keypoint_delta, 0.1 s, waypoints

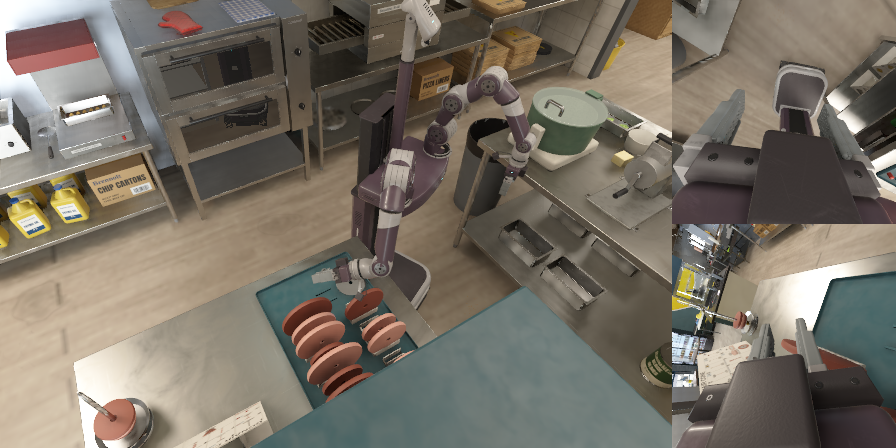R -63 1123 763, -93 37 4, 29 65 71, 30. L 732 1169 1265, 0 100 0, -58 0 -82, 94. Base. Camera 1398, 0 75 67, 100 0 0

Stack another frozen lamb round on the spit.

R523497486503508485503507498 L500500500500500500500500500 B500500500
